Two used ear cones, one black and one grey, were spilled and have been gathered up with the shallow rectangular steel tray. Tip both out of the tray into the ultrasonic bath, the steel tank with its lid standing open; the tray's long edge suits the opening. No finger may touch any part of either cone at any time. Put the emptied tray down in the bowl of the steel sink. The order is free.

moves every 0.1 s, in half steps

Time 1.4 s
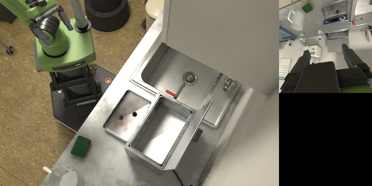C568 R422724399540573445567517572094e353706456

R498498499
R501498498
R506500493497496505500
R514500485491488512500
R526502474485482519500
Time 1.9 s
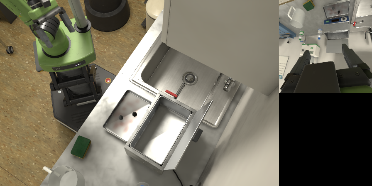C568 R425724397539573444562524575094e355706455

R538504465478474527500
R550508453474466535500e550484499
R557516443470460542500
R562524436469452548500
R569534427467444553500
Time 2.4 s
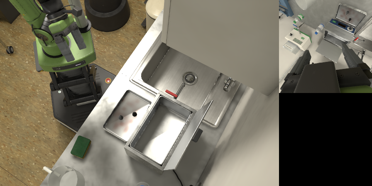C568 R440729382533572439515560579094e370701453

R573546420466440557500
R574558416468434560500
R570572415469428562500
R564586414469424562500
R557600416472422559500
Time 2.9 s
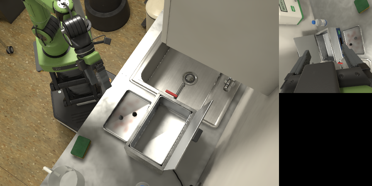C568 R460749358531573439434563541094e395701443

R545610423477422556500
R535618431478422552500
R525622438480422546500
R514624448483424541500e561546425
R502622459486428536500e554550427
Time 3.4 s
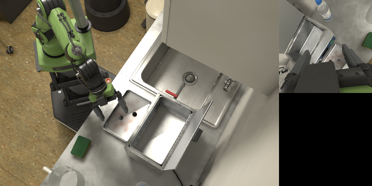C568 R468783341537578450408525471094e415710424

R496616470488432530500e546554429
R487606478488438524500e536554433
R483596487489444518500e528554439
R481582493493450513500e521550445
R480570497494458509500e515546452
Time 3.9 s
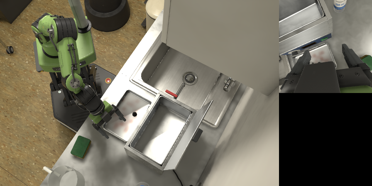C568 R465810336545582464433504426094e425724408

R482556499495468505500e510540461
R485542502495476503500e508532471
R489528503496482501500e504524478
R491516504498488501500
hold
